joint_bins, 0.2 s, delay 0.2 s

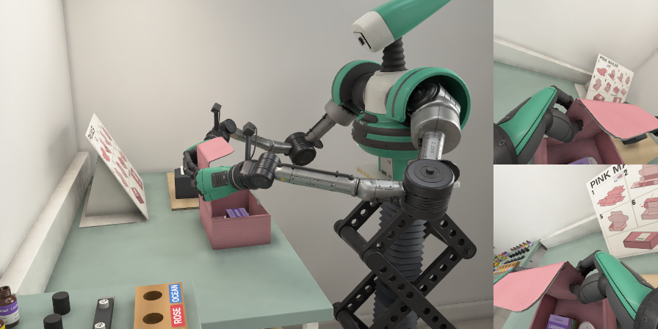R joints 37 24 -25 94 66 -53 52, 580 -22 1016, -6 91 -40, 99 0 -15, 2, tips 14 38 123, 22 53 124, 4 56 124, -11 43 56, -22 42 51. L joints 46 55 -45 98 98 -31 41, 574 122 1026, 2 -91 -42, -100 -4 3, 2, tips 16 -35 122, 22 -53 123, 8 -53 124, -10 -40 60, -21 -39 54. Torso joints 285. Base. Camera 685 1295 1377, -17 -95 -25, -98 18 -1

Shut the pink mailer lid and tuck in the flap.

128 128 128 128 128 128 128 0 124 105 140 130 139 134 127 139 133 128 128 128 128 128 128 128 128 128 128 128 128 128 0 128 127 128 128 129 128 128 129 127 128 128 127 128 128 127 128 128 128 128
